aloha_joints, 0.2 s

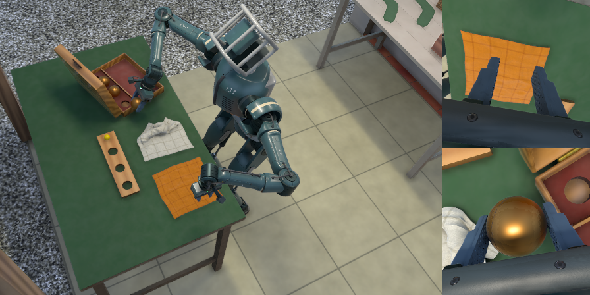R joints 101 66 -117 127 -127 61 -105, 453 -257 114, 51 1 -86, -1 -100 -2, 62. L joints 102 79 -88 106 101 -100 -62, 395 393 238, 0 -9 -100, 100 -1 0, 40. Torso joints 386. Base. Camera 789 1070 1748, -31 -47 -83, -89 45 8
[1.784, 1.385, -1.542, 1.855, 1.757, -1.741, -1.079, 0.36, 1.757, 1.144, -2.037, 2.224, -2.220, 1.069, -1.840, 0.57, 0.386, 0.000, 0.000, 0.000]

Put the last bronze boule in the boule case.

[1.783, 1.386, -1.543, 1.855, 1.756, -1.740, -1.080, 0.36, 1.760, 1.217, -2.032, 2.130, -2.137, 1.089, -1.901, 0.48, 0.387, 0.000, 0.000, 0.000]
